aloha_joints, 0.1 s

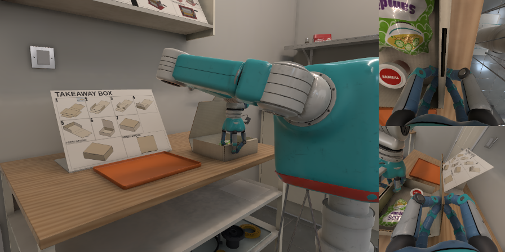R joints 61 54 -43 97 126 -43 59, 527 -76 184, 14 95 -27, 92 -22 -31, 4, tips 0 -9 119, 9 0 118, 0 8 118, -10 0 119. L joints 102 37 -89 111 -83 73 -40, 378 54 36, 1 0 -100, -68 -74 0, 13, tips 0 12 123, 13 0 122, 0 -14 123, -12 0 122. Torso joints 330. Base. Camera -219 758 275, 76 -63 -16, -64 -77 0
[1.780, 0.648, -1.557, 1.940, -1.453, 1.282, -0.693, 0.10, 0.000, 0.012, 0.123, 0.013, 0.000, 0.122, 0.000, -0.014, 0.123, -0.012, 0.000, 0.122, 1.060, 0.934, -0.749, 1.693, 2.190, -0.758, 1.029, 0.03, 0.000, -0.009, 0.119, 0.009, 0.000, 0.118, 0.000, 0.008, 0.118, -0.010, 0.000, 0.119, 0.330, 0.000, 0.000, 0.000]

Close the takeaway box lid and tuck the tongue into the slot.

[1.778, 0.648, -1.558, 1.940, -1.453, 1.281, -0.687, 0.00, 0.000, 0.000, 0.116, -0.003, 0.002, 0.113, 0.001, 0.003, 0.114, 0.004, 0.002, 0.113, 1.014, 0.935, -0.716, 1.736, 2.187, -0.769, 0.940, 0.00, 0.001, -0.004, 0.116, 0.001, 0.000, 0.114, 0.002, 0.000, 0.114, -0.005, 0.000, 0.117, 0.330, 0.000, 0.000, 0.000]
